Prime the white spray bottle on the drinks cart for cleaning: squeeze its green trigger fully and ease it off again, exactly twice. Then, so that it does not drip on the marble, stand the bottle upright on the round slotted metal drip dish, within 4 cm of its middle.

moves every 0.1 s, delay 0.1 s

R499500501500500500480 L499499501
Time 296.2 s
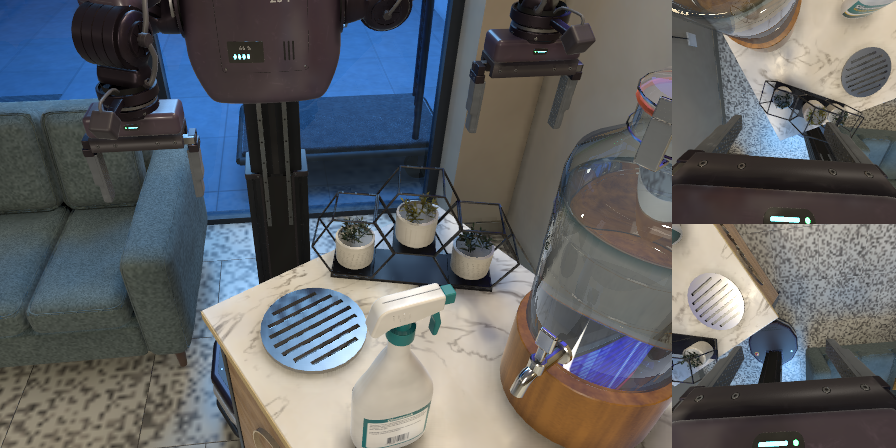C539 R437606395500600500401500488110e380525443 L561590415500600500401500488110e566515491

R505500499497500499500
R514501494493499498500
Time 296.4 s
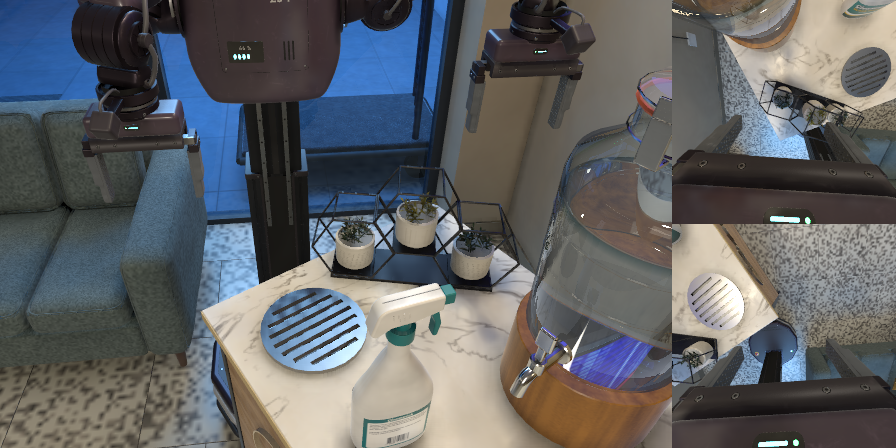C539 R438607395500600499401500488110e380525443 L561590415500600500401500488110e566515491

R524503489489498498500
R534505485485498497500
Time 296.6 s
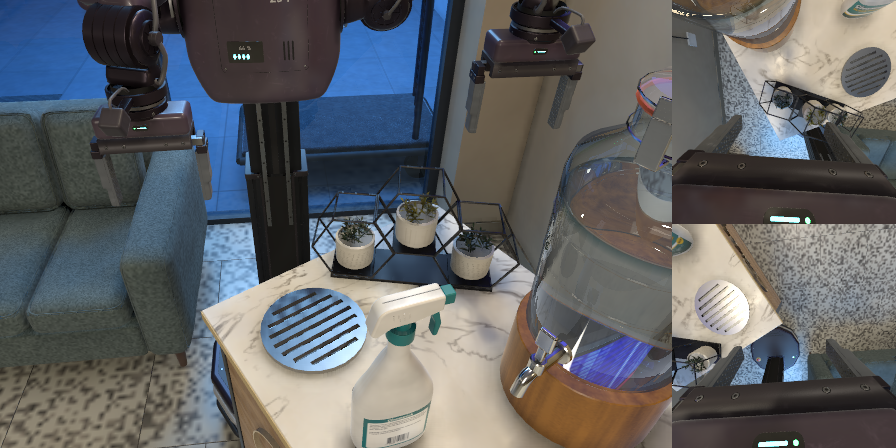C539 R443607392502600491401501487110e381525442 L560590415500600500401500488110e566515491

R538505483483498497500
R539504483483498496500e520500492
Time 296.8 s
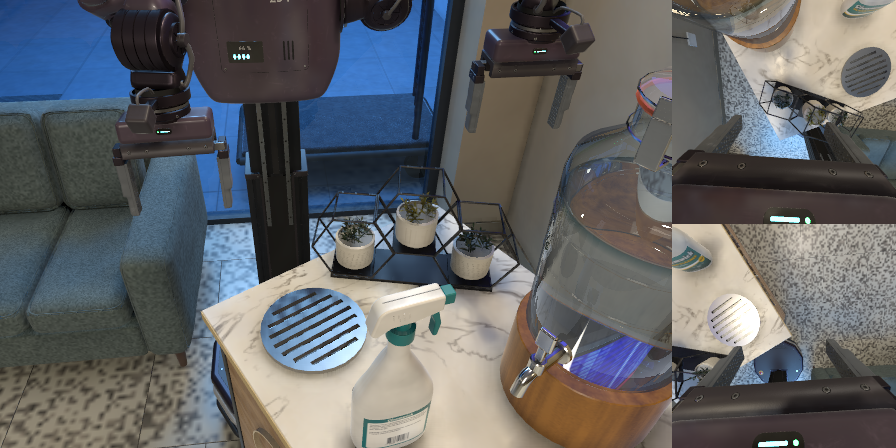C539 R452609388504598478401501485106e385526440 L561590415500600500401500488110e566515491

R539504483482498496500
R539504483482498496500
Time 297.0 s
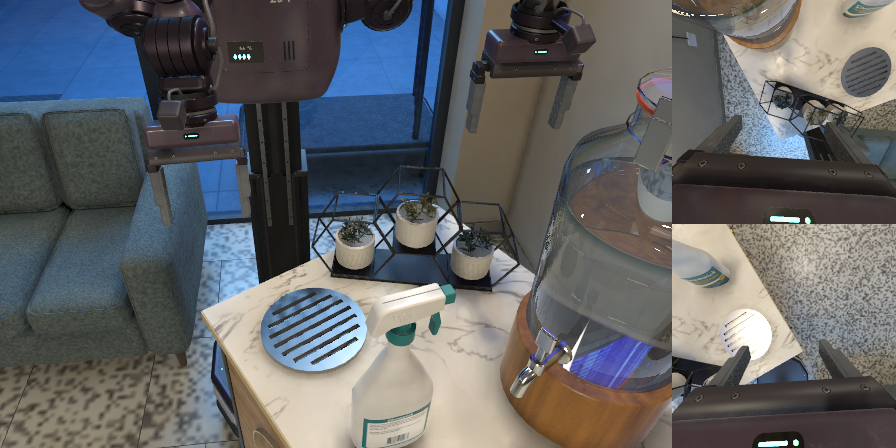C539 R460610384507594466401502484090e389525438 L561590415500600500401500488110e566515491

R539504483482497496500
R538503482482497496500e523516483
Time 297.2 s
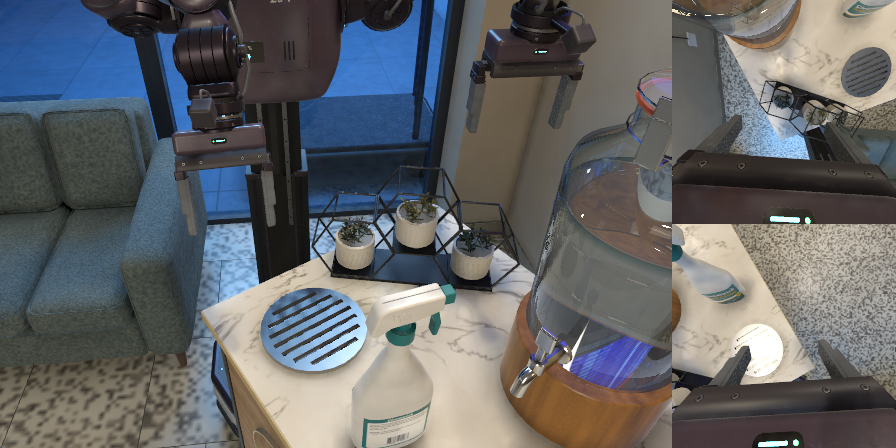C539 R470611380511588454402502481090e395526436 L561590415500600500401500488110e566515491

R538503483482498496500e522524480
R538503483482498496500e524527481
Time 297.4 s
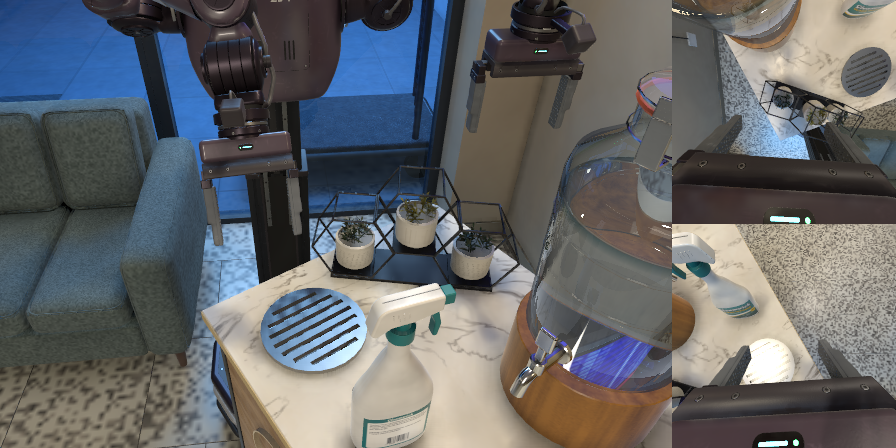C539 R476611377513583446402503480090e397529434 L561590415500600500401500488110e566515491

R538502483482498496500e525528483
R537502483482498496500e525530484
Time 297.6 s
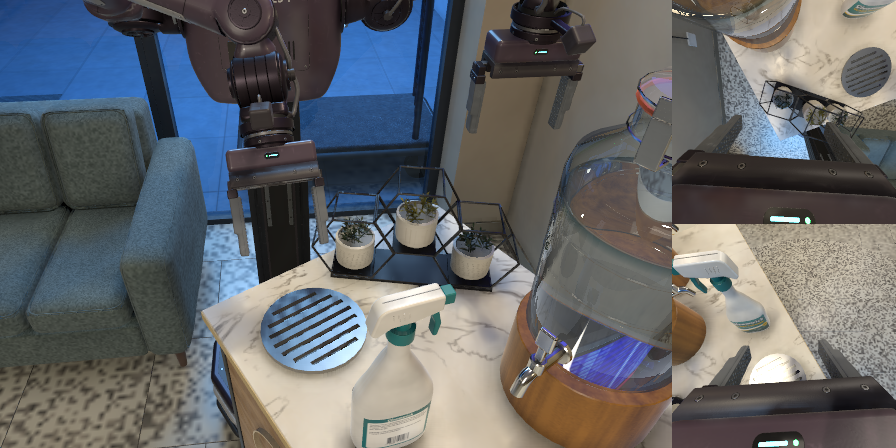C539 R485612374517575436403503478090e403534430 L561590415500600500401500488110e566515491

R537502484482498496500e526532486
R538501484482497497500e526533489
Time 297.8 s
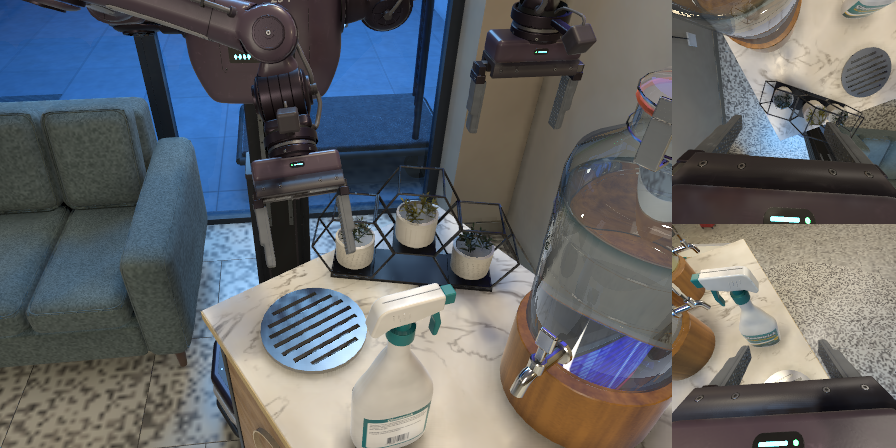C539 R496613369521563425403503476090e411544426 L561590415500600500401500488110e566515491

R538501484482497497500e526534491
R537502485482498496500e525533494
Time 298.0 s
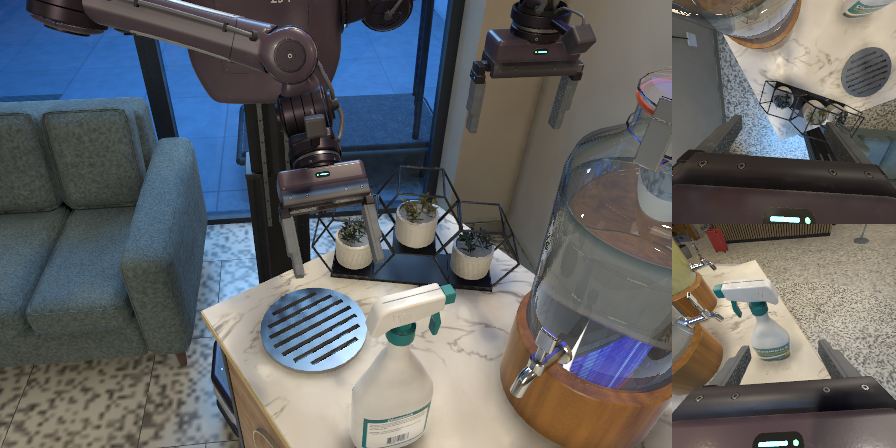C539 R505613365524552418404501473090e417551424 L561590415500600500401500488110e566515491

R531502487484498497500e521527497
R523500490487498498500e515520499
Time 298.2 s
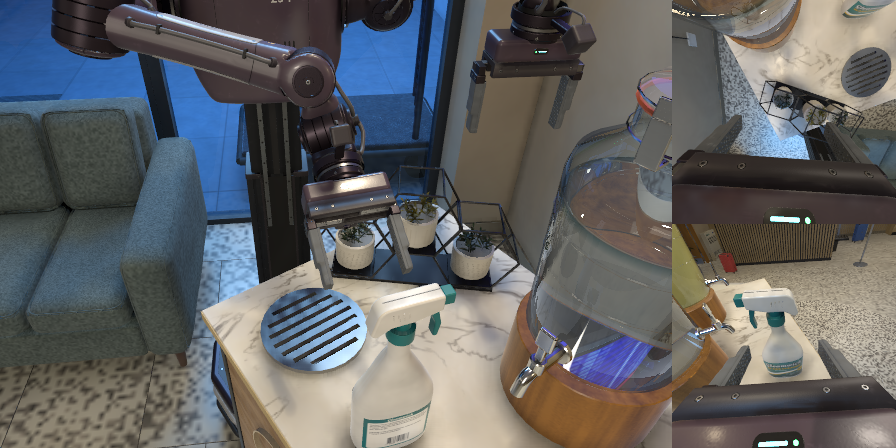C539 R513614362526541413404501472090e422557423 L561590415500600500401500488110e566515491

R513499495492499498500e510513499 L498499502
hold
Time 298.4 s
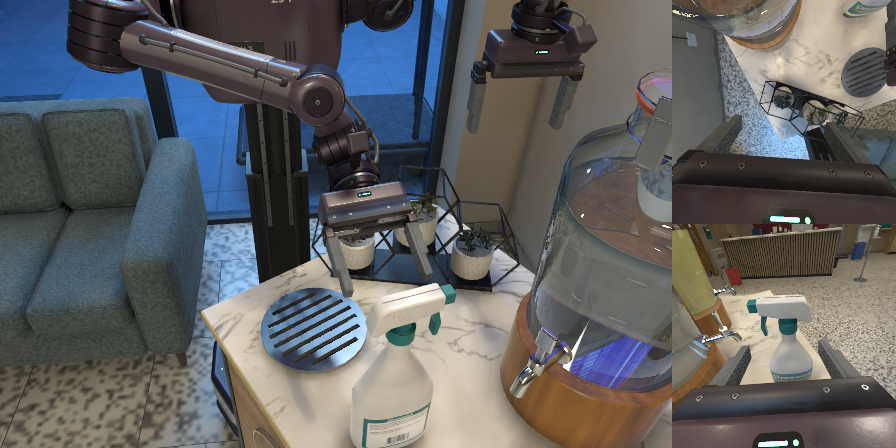C539 R516614360527535410404500471090e424560423 L561590415500600500401500488110e566515491

R499498501
hold
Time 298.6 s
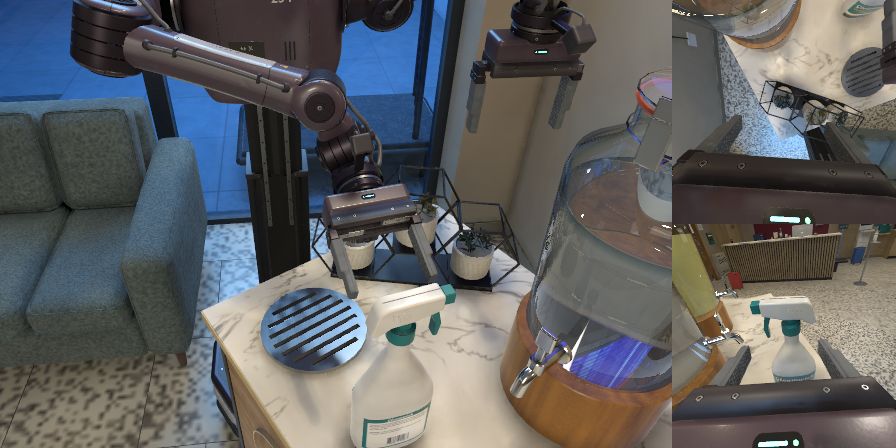C539 R517614361527534410404500471090e424560423 L561590415500600500401500488110e566515491

hold
hold
hold
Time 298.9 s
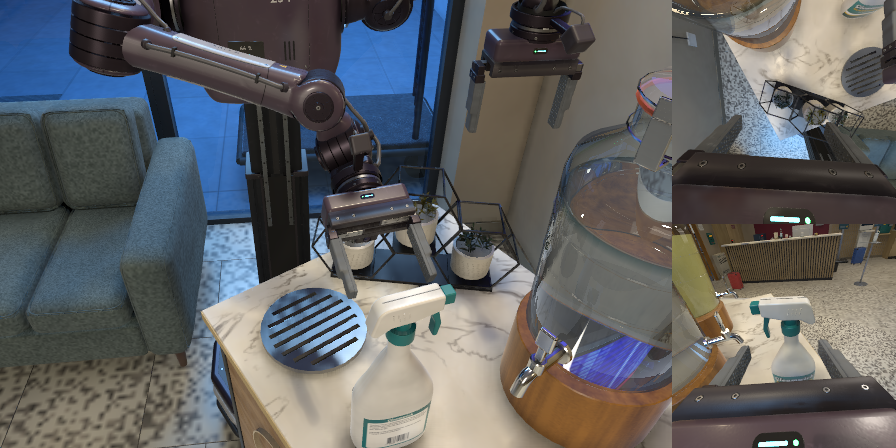C539 R516614360527534410404500471090e424560423 L561590415500600500401500488110e566515491

R498499502
hold
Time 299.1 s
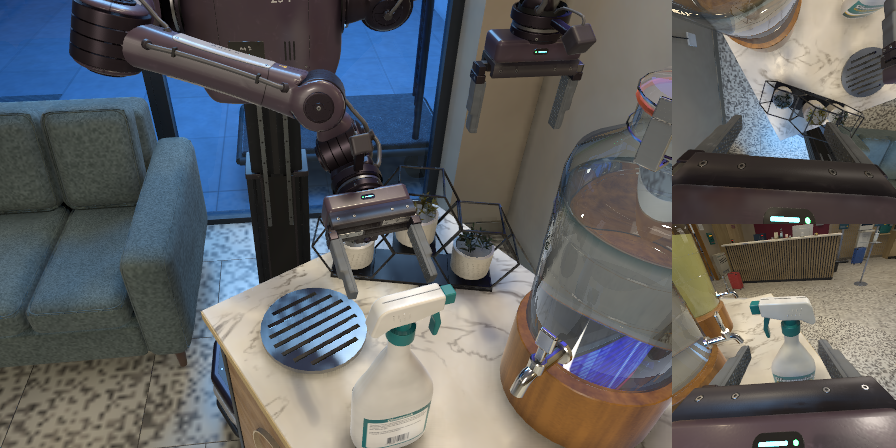C539 R517614360527534410404500471090e424560423 L561590415500600500401500488110e566515491

R498499502
hold
hold
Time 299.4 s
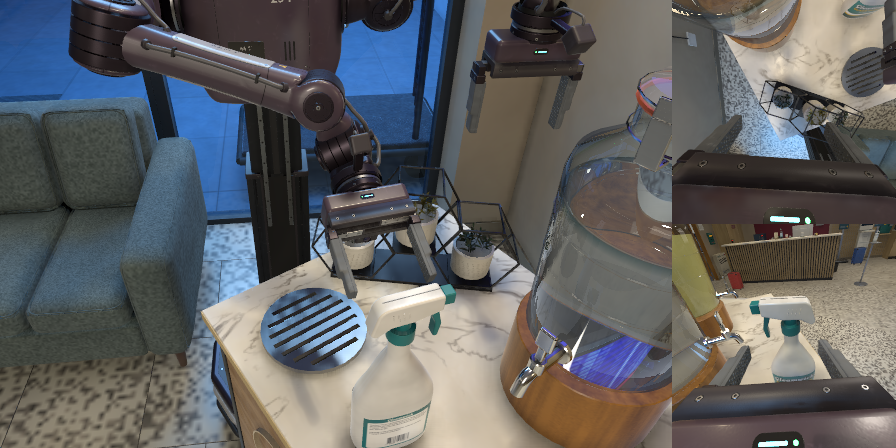C539 R516614361527534410404500471090e424560423 L561590415500600500401500488110e566515491

R504505485e505511499
R509512468
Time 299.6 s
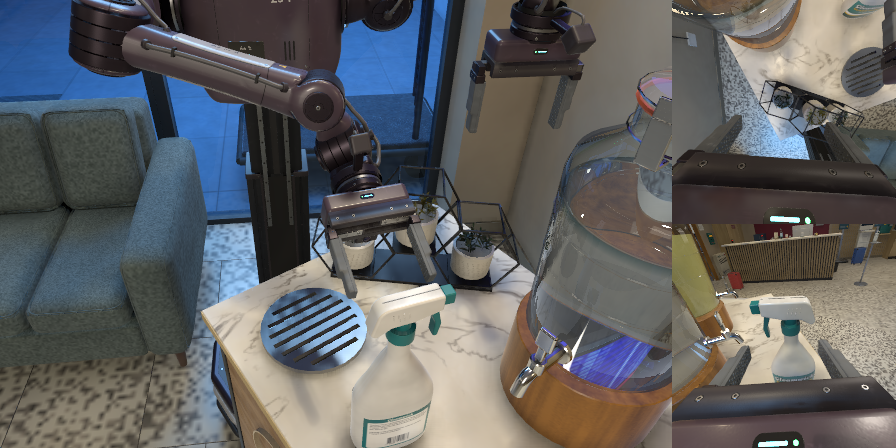C539 R517615358527534410404500471090e424562423 L561590415500600500401500488110e566515491

R509514463
R509512467
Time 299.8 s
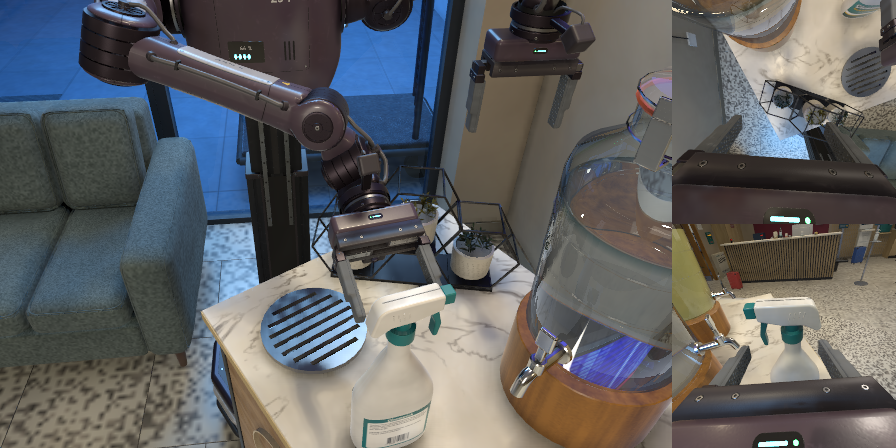C539 R520619349527535410404500471090e428565423 L561590415500600500401500488110e566515491

R506508476499499500500
R503504486
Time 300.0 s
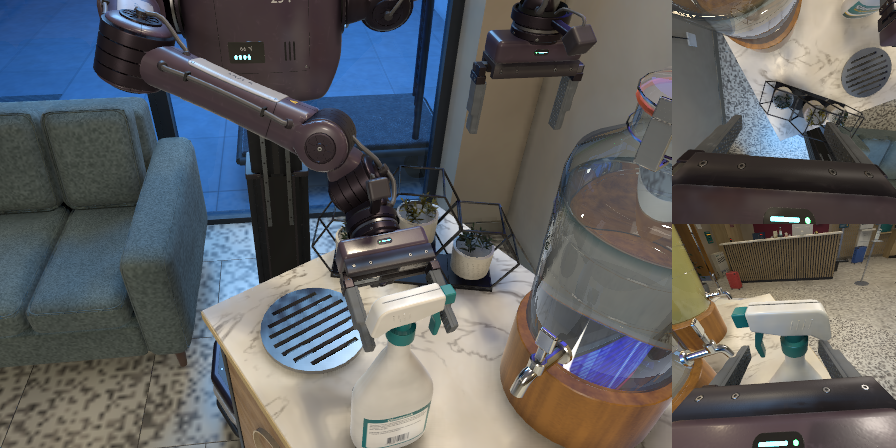C539 R522621343527534410404500471090e431567424 L561590415500600500401500488110e566515491

R500500494
R498499499
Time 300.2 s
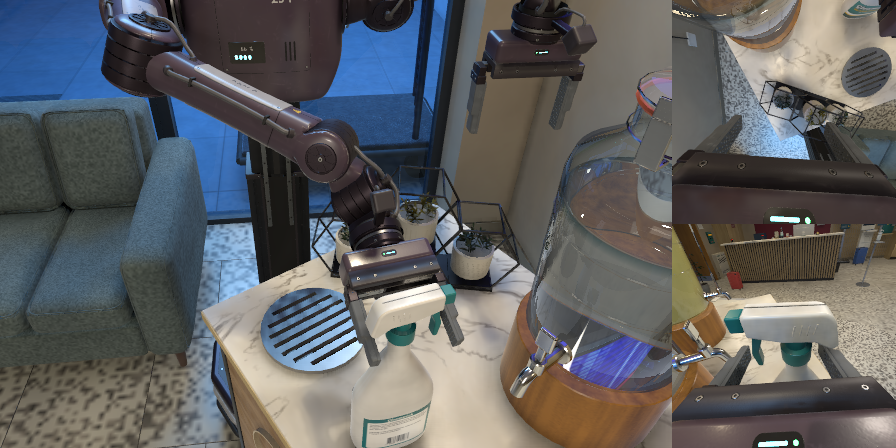C539 R523621341528534410404500471090e432568425 L561590415500600500401500488110e566515492

hold
R498500501500500500460
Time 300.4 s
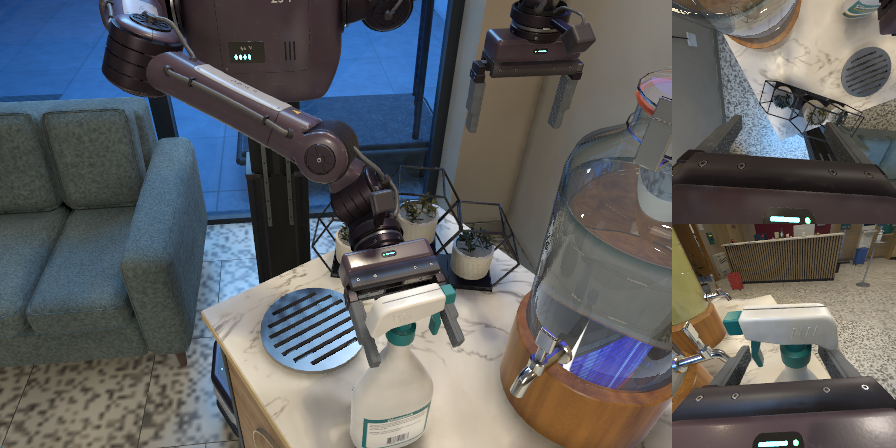C539 R522621341528534410404500470090e432568425 L561590415500600500401500488110e566515492

R499499501500500500460
R499499501500500500460
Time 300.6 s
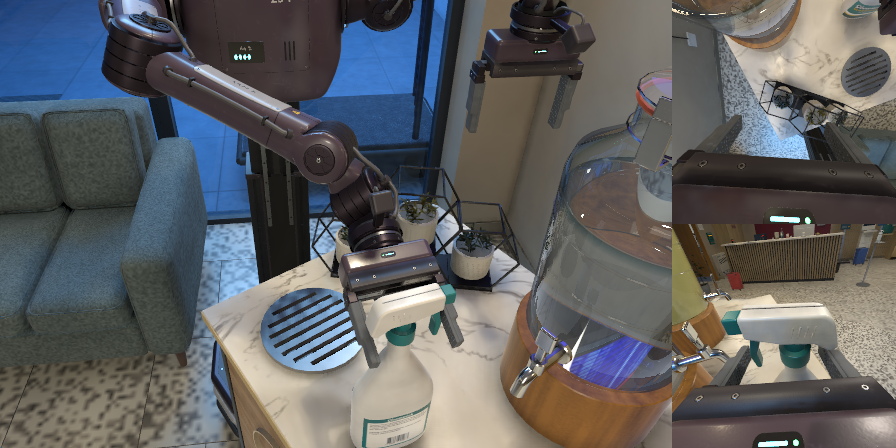C539 R523622341528534410404500470090e432568425 L561590415500600500401500488110e566515491

hold
hold
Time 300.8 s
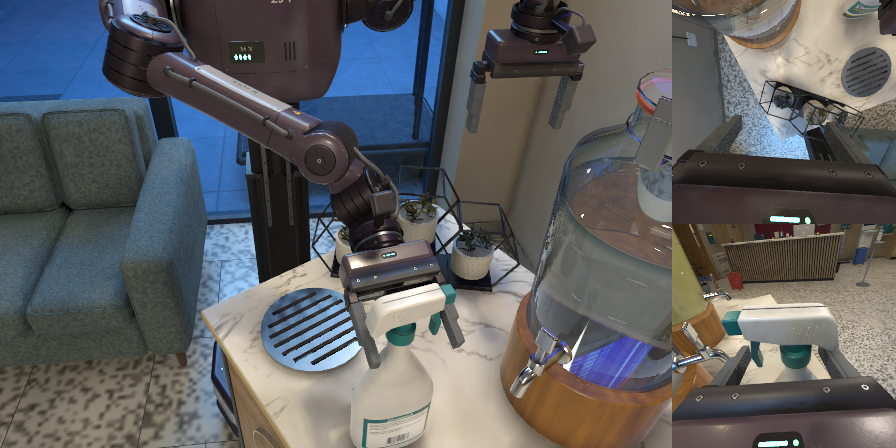C539 R523622341528534410404500470082e432568425 L561590415500600500401500488110e566515491

R498499502500500500460
R498499502500500500473
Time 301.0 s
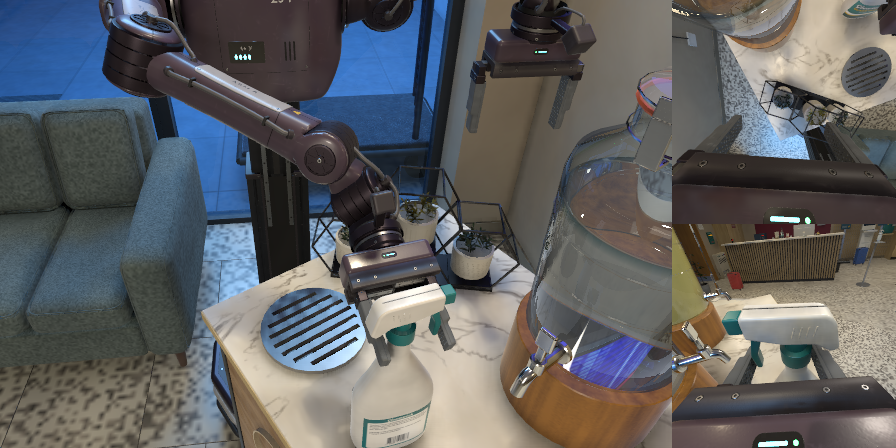C539 R522622341527534410404499471056e432568425 L561590415500600500401500488110e566515491

hold
hold
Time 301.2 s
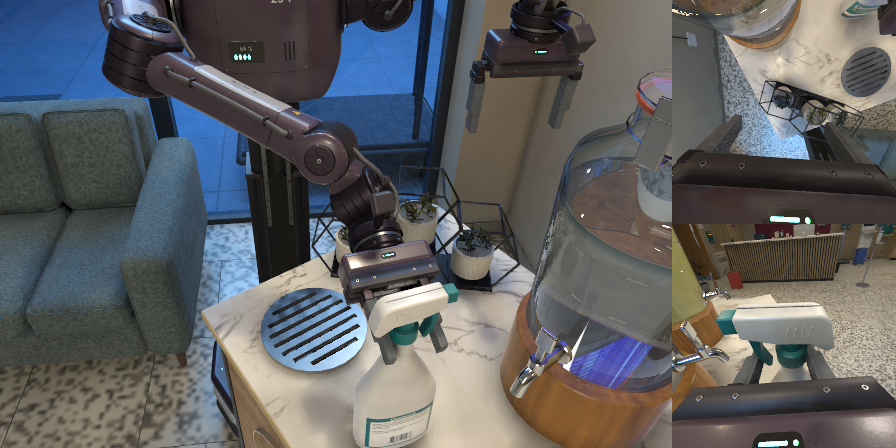C539 R522622341527534410404499470051e432568425 L561590415500600500401500488110e566515491

hold
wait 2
R499497502e504499501
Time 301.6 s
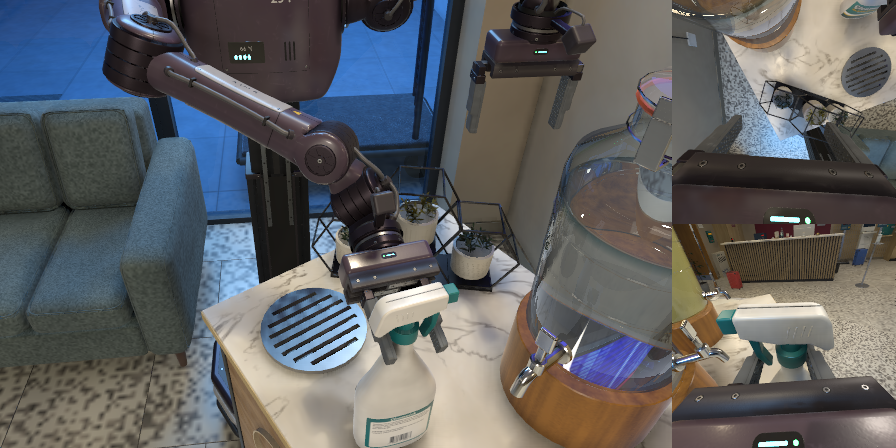C539 R522622341527534410404499470051e432568425 L561590415500600500401500488110e566515491

hold
hold
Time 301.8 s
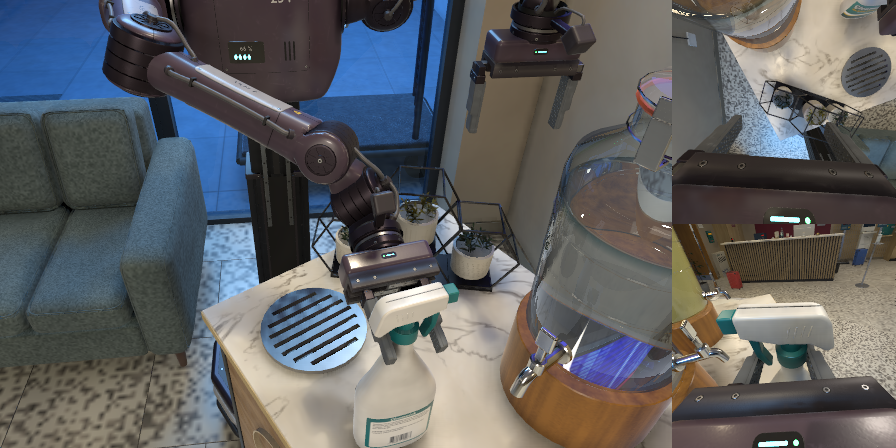C539 R523622341528534410405499470051e433567425 L561590415500600500401500488110e566515492

R498497502
hold
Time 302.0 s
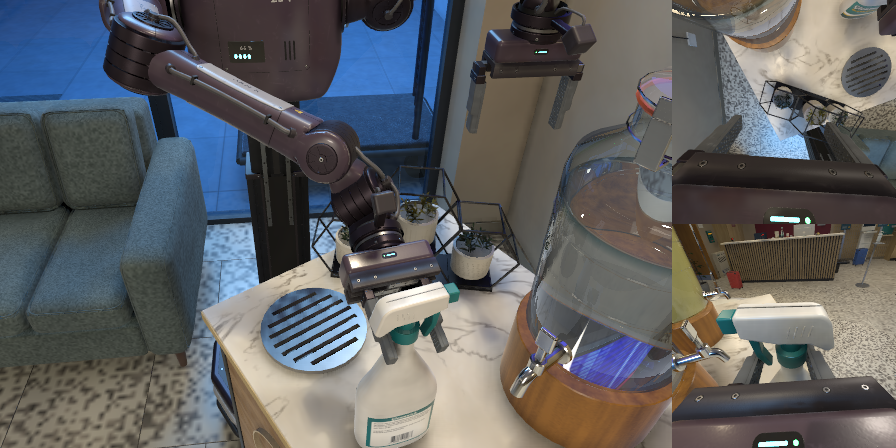C539 R523622341527534410404499470051e433567425 L561590415500600500401500488110e566515492

R498497502500500499525
hold
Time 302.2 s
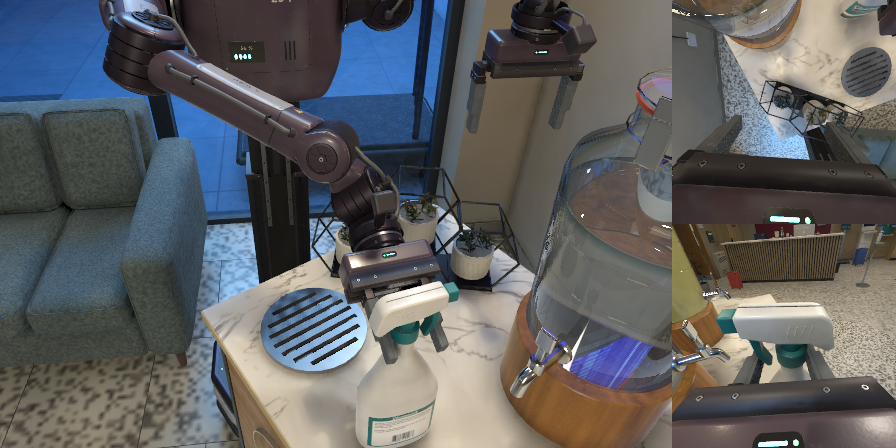C539 R523622341528534410404499470051e433567425 L561590415500600500401500488110e566515492

hold
hold
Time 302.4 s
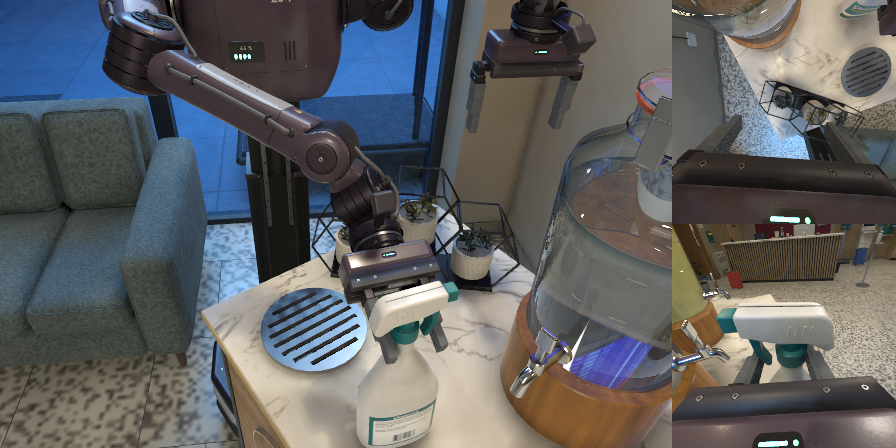C539 R523622341528534410405499470053e433567425 L561590415500600500401500488110e566515492

hold
hold
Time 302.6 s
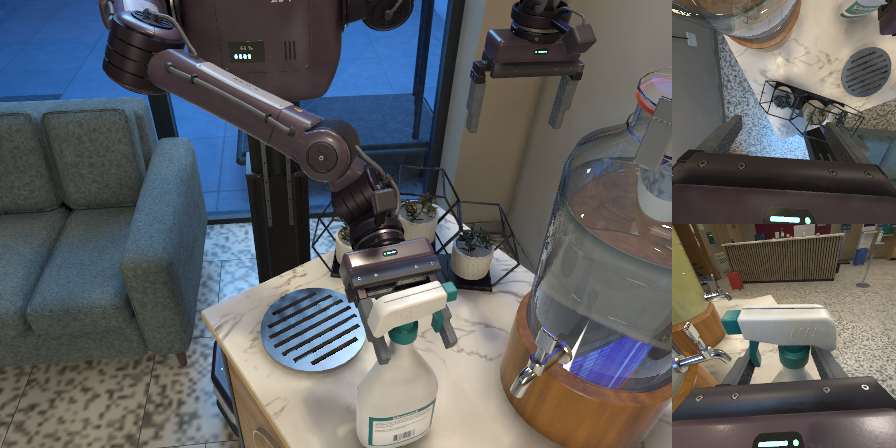C539 R523621342528534410405499470076e433567425 L561590415500600500401500488110e566515492

R497500501500500499464
hold
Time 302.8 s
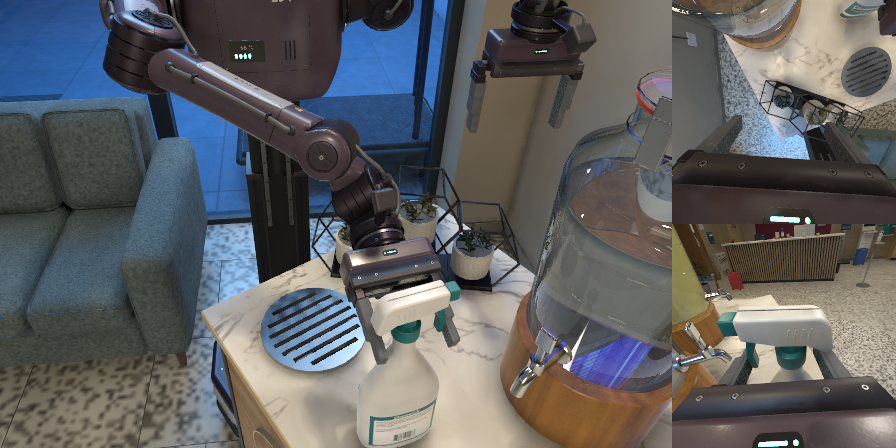C539 R523621342528534410405500470076e432567425 L561590415500600500401500488110e566515491

hold
hold
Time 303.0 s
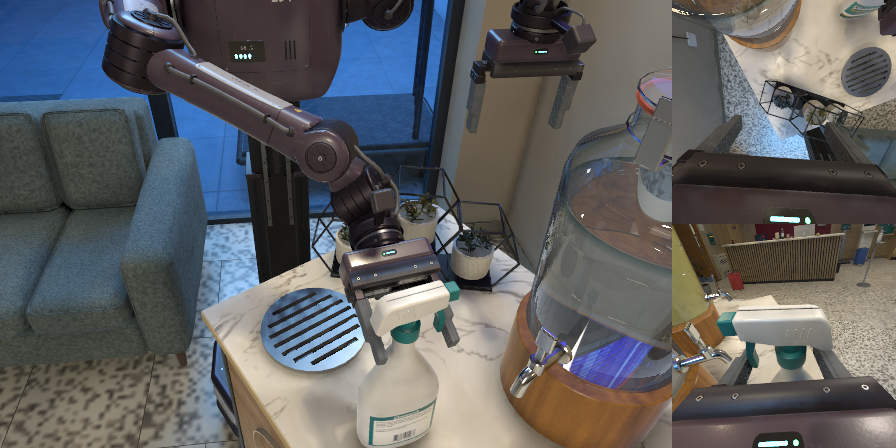C539 R523621342528534410405500470076e432567425 L561590415500600500401500488110e566515491

hold
hold
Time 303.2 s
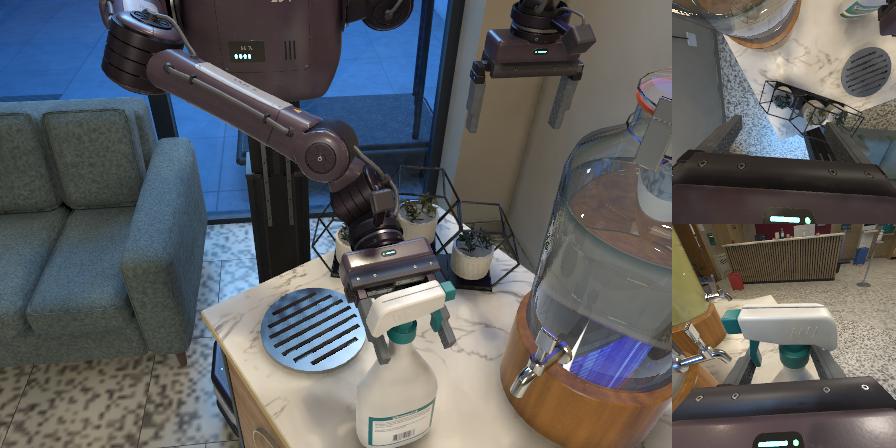C539 R522621341528534410404500471056e432567425 L561590415500600500401500488110e566515491

hold
hold
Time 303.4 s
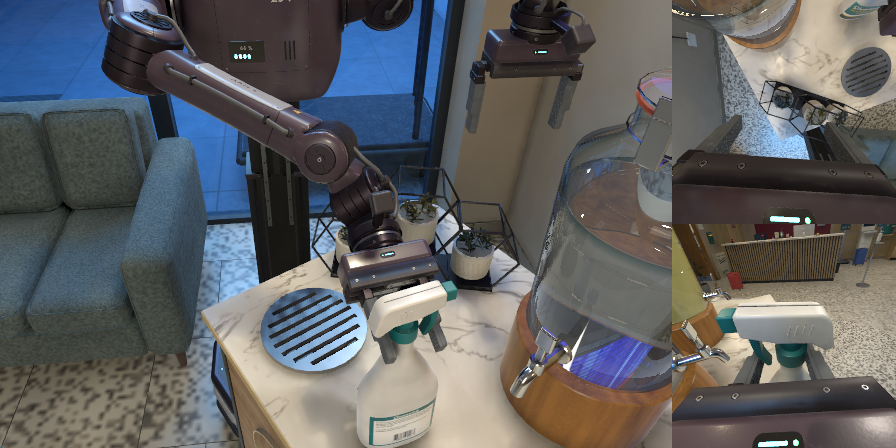C539 R522622341528534410404499470050e432567425 L561590415500600500401500488110e566515491

R499497502
hold
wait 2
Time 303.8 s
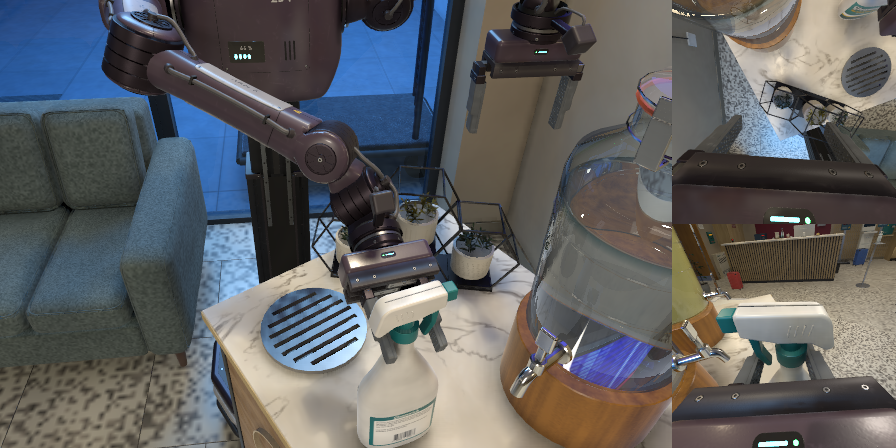C539 R522622341528534410405499470050e432567425 L561590415500600500401500488110e566515492

R499497502 L498499502
hold
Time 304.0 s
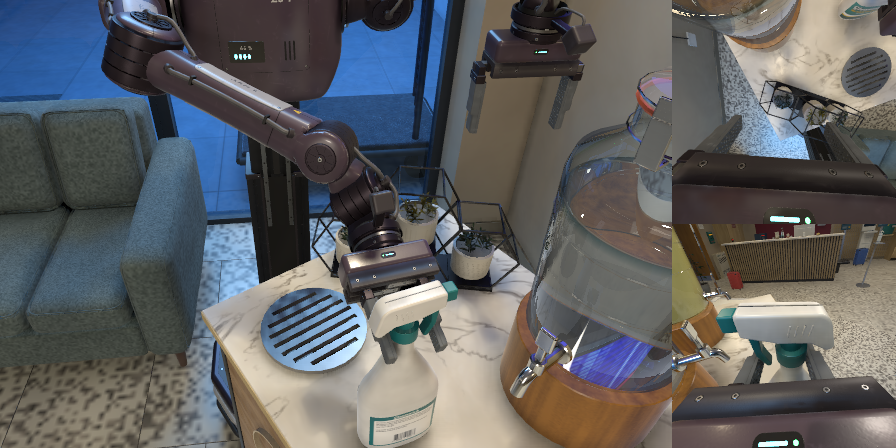C539 R522622341528534410405500470050e432567425 L561590415500600500401500488110e566515492

R499496502
hold
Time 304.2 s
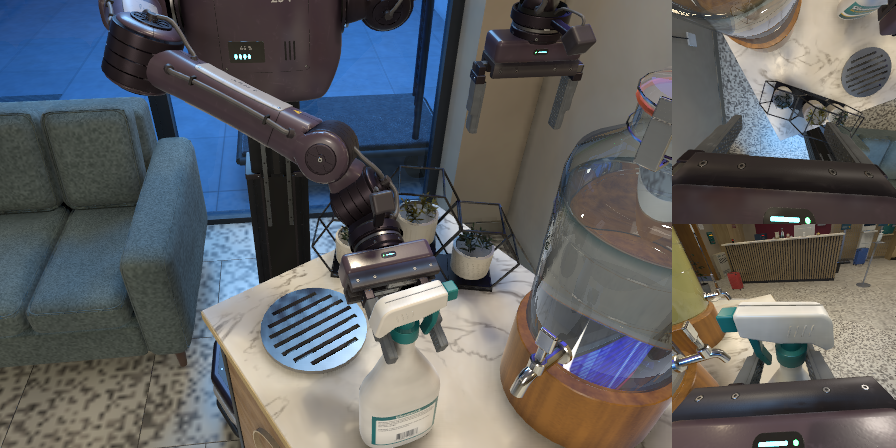C539 R523622341528534410405500470050e432567425 L561590415500600500401500488110e566515492

hold
hold
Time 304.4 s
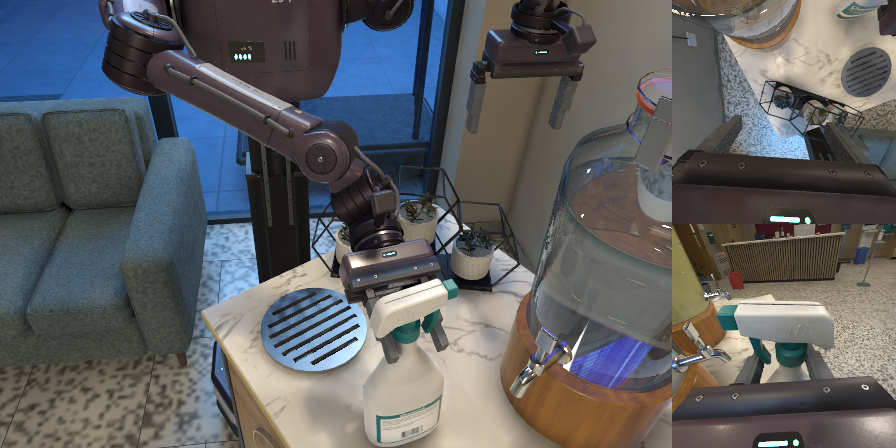C539 R523621341528534410405500470049e432567425 L561590415500600500401500488110e566515492

R497497502500501500527
hold
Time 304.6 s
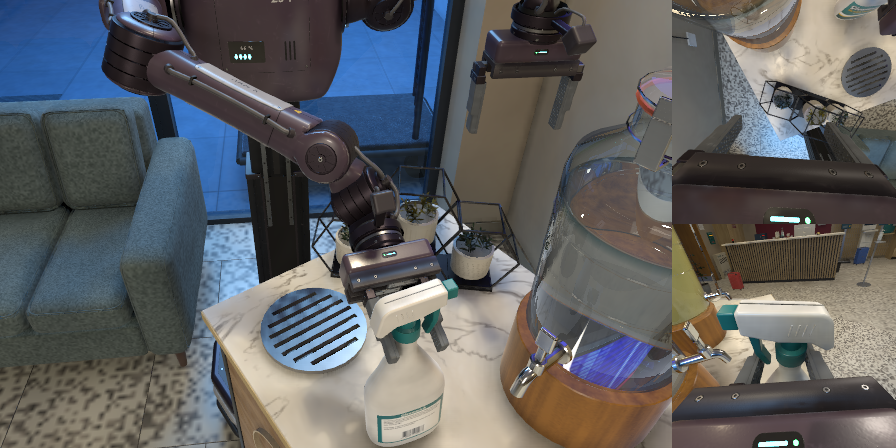C539 R523621341527534410404500471049e432567425 L561590415500600500401500488110e566515492

hold
hold
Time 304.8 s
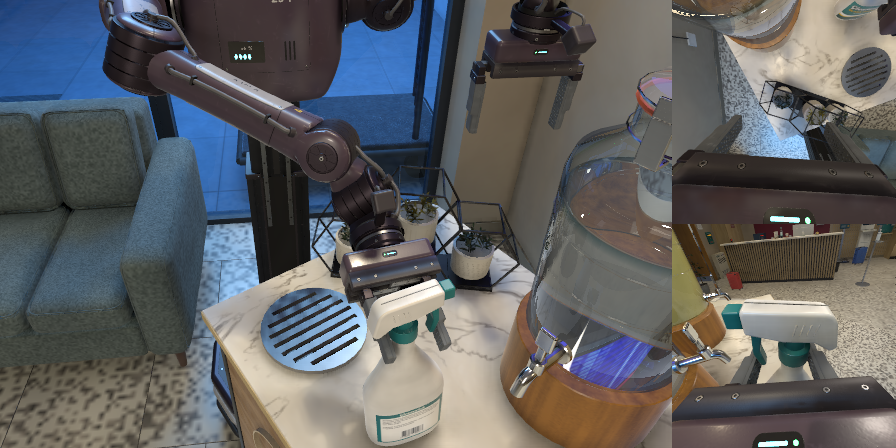C539 R523621341527534410404500471071e433567425 L561590415500600500401500488110e566515492

R498500502
hold
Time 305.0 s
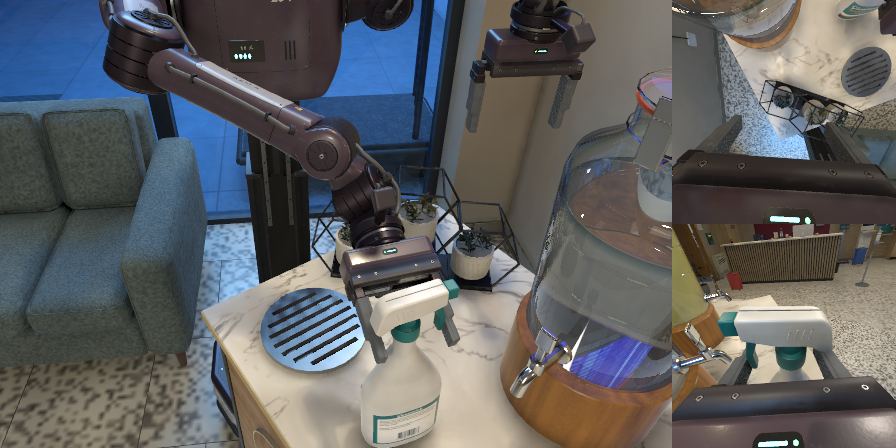C539 R523621342527534410404500471076e433567425 L561590415500600500401500488110e566515491

R498502501
R497510501
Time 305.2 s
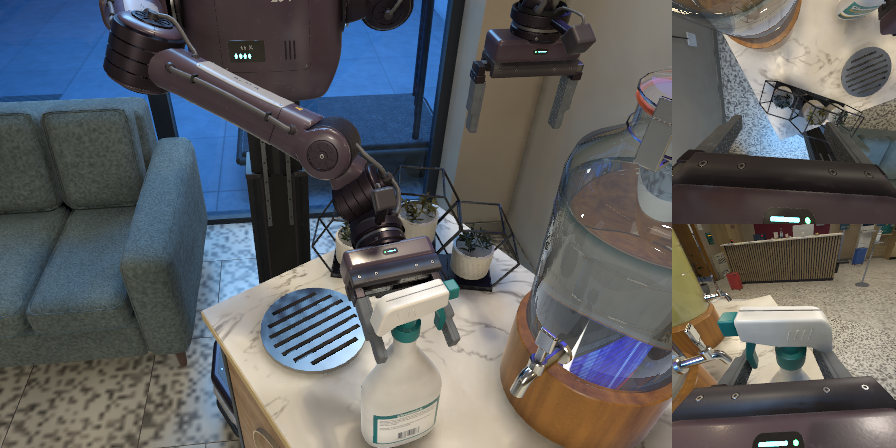C539 R523621342527534410404500471076e433567425 L561590415500600500401500488110e566515491

R496517501500500500480
R493514500
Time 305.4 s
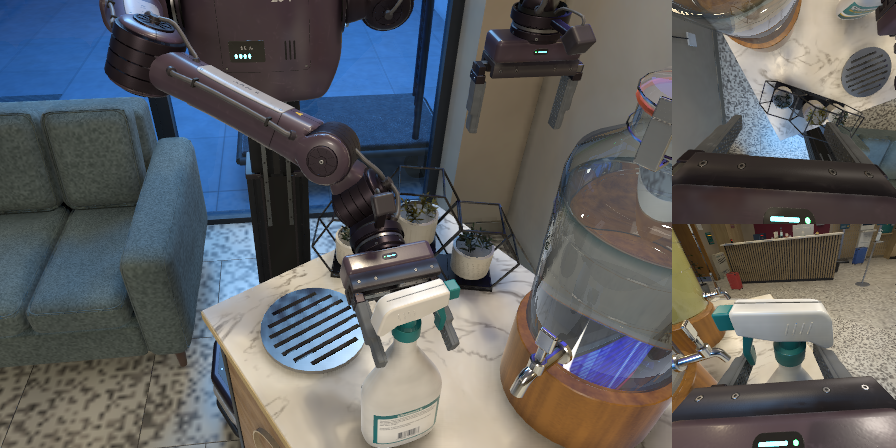C539 R523625342527534410404500471076e433569425 L561590415500600500401500488110e566515491

R491507500
hold
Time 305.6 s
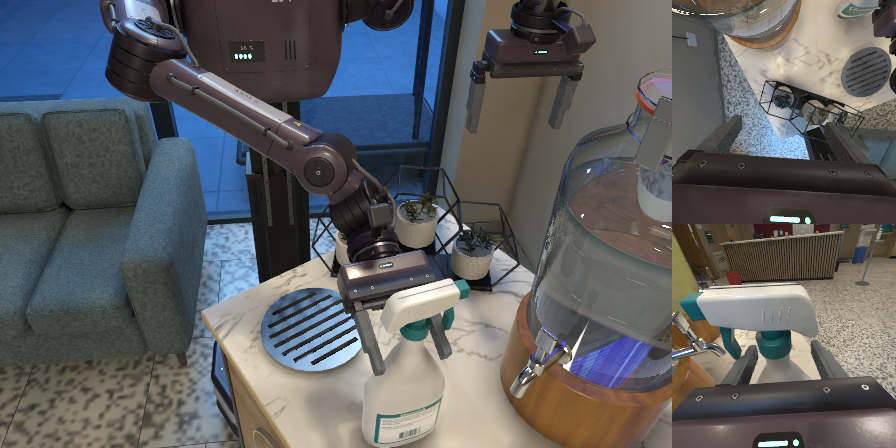C539 R521627341527534410404500471057e432570424 L561590415500600500401500488110e566515491

hold
R498499501
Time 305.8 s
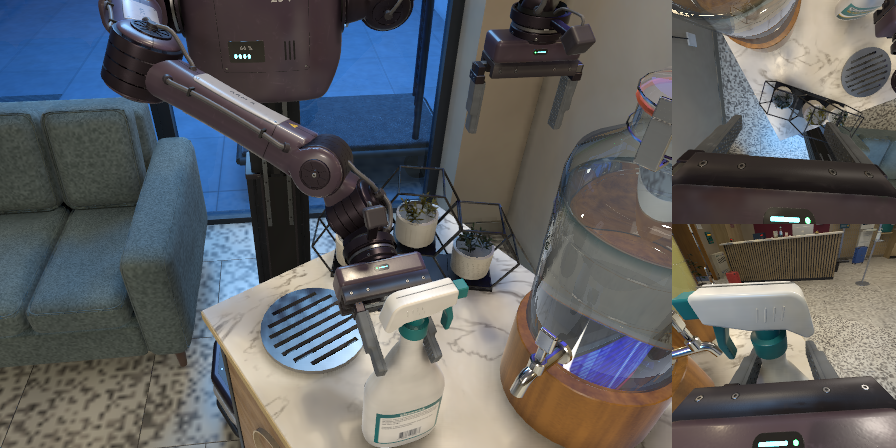C539 R521627341527534410404500471056e432570424 L561590415500600500401500488110e566515491

R498499501500500500482
hold
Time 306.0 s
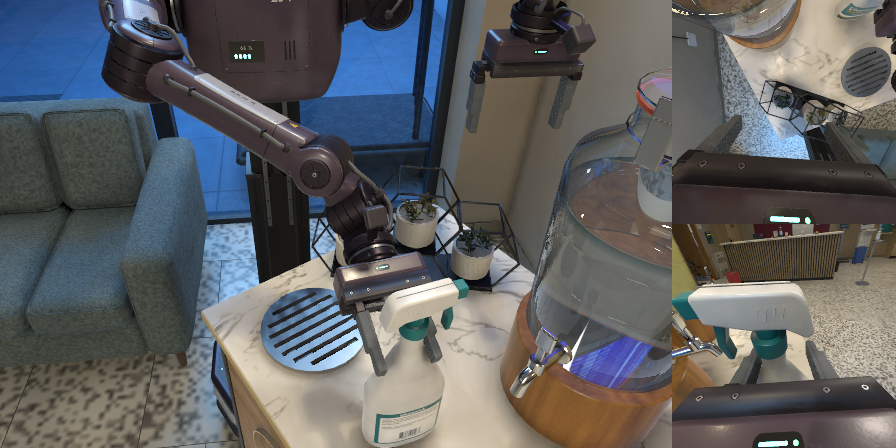C539 R521626341528534410404500471043e432570424 L561590415500600500401500488110e566515491

hold
hold
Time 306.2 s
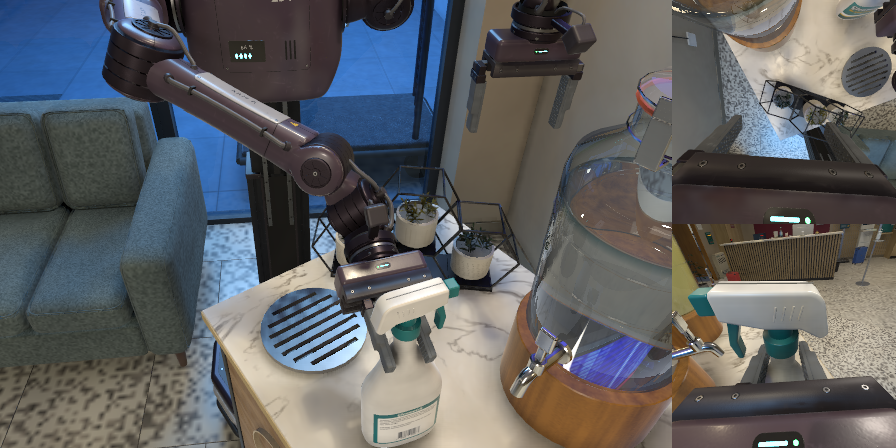C539 R521626341528534410404500471039e432570424 L561590415500600500401500488110e566515491

R497498500
R497494501
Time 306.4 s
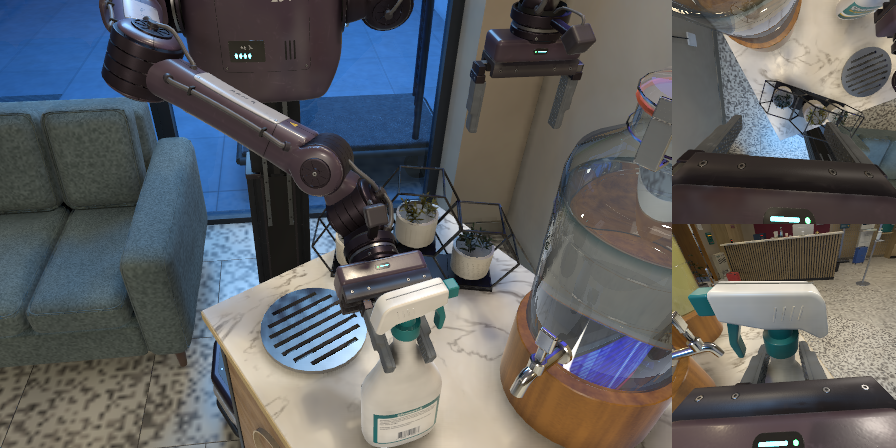C539 R521626341528534410404500471039e432570424 L561590415500600500401500488110e566515491

R498492501500500500461
R498494501
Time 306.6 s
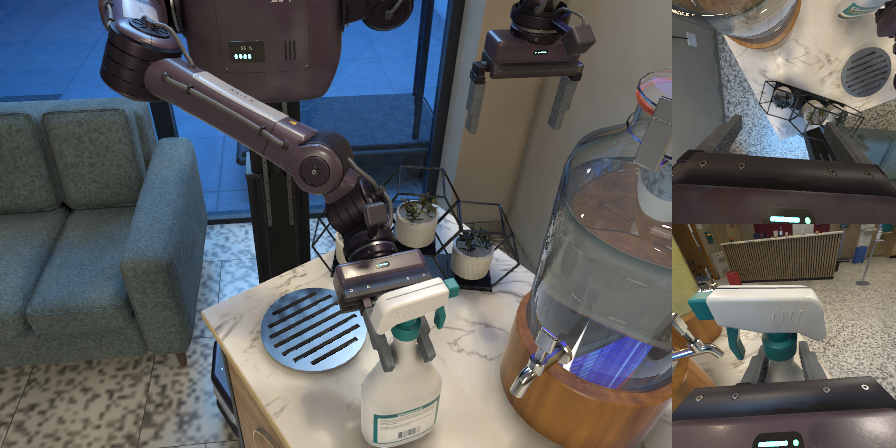C539 R521625341527534410404500471039e431569424 L561590415500600500401500488110e566515491

R498496502
hold
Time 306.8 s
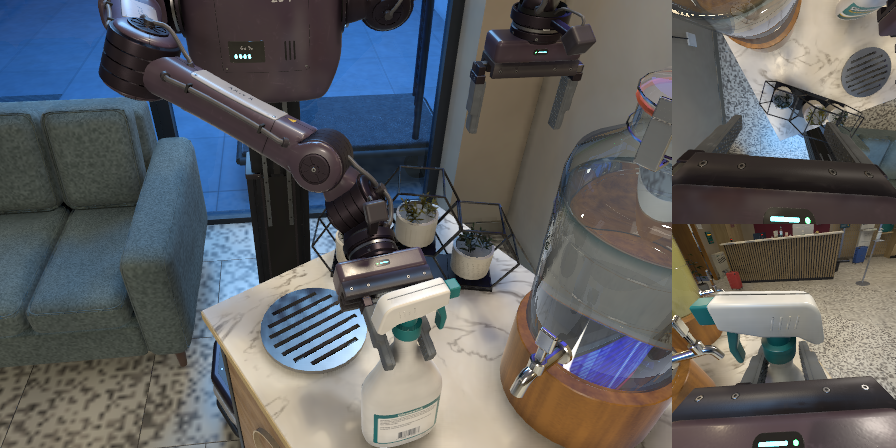C539 R521624341527534410404500471031e431569424 L561590415500600500401500488110e566515491

hold
hold
R498495501e505497501
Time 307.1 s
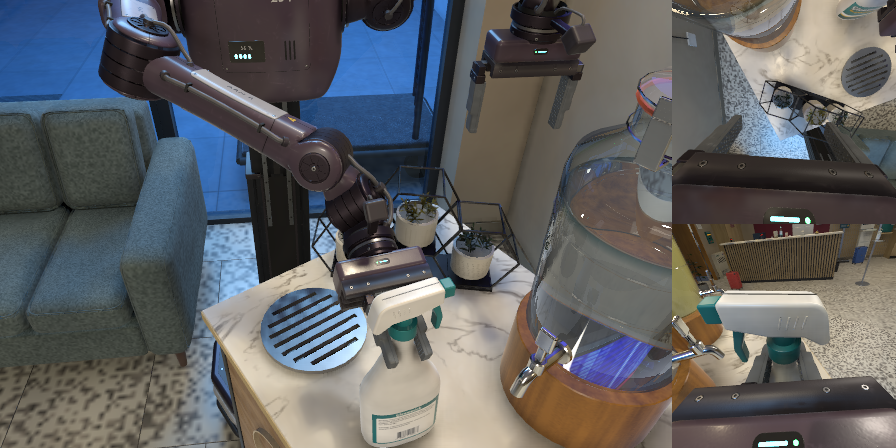C539 R521624341527534410404500471031e431569424 L561590415500600500401500488110e566515491

R498488502
R496480507499499500500
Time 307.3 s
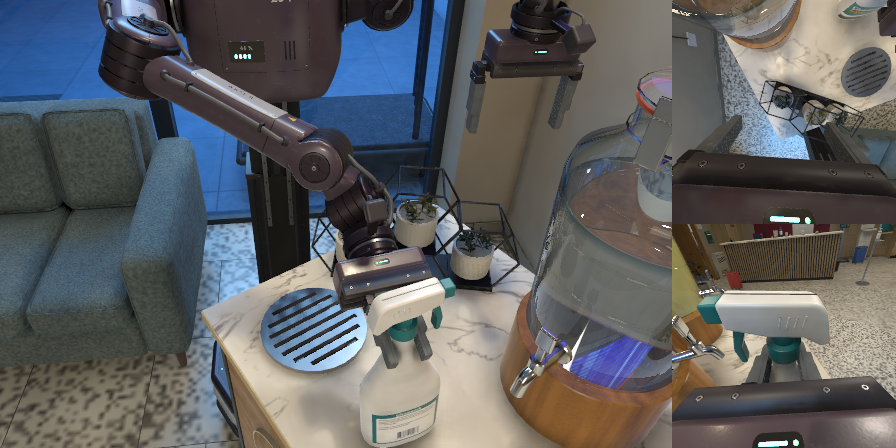C539 R520624341527535410404500471031e431567424 L561590415500600500401500488110e566515491

R490475517499496500500
R482477528500494499500
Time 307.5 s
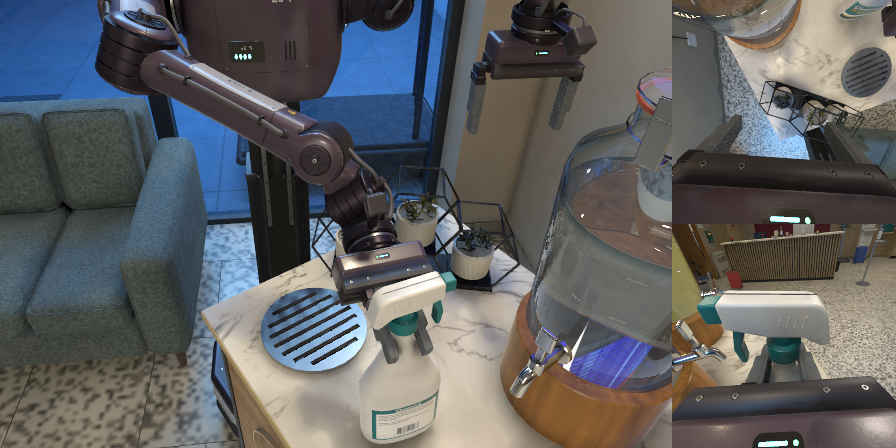C539 R520620342529534411405499469031e426563423 L561590414500600500401500488110e566515492

R475487539500493499500e464479496
R472495545499491500500e463479499
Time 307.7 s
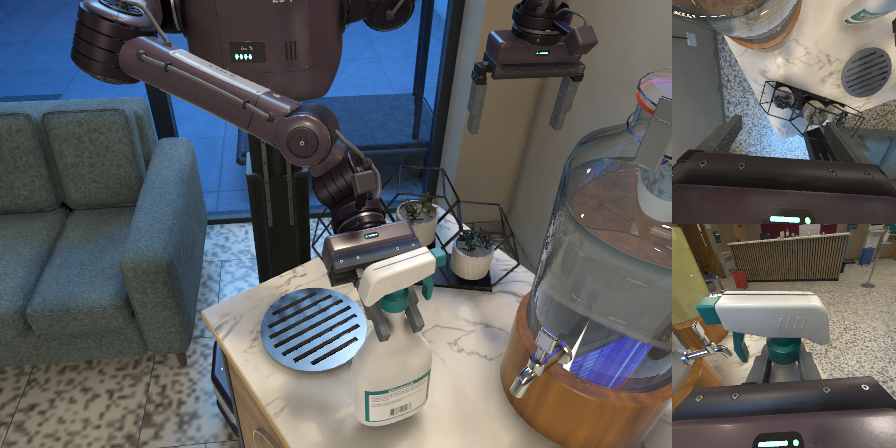C539 R516616349533535412407500464031e417558422 L561590415500600500401500488110e566515492

R472498546499491500500e464482501
R473498545500491499500e465482504
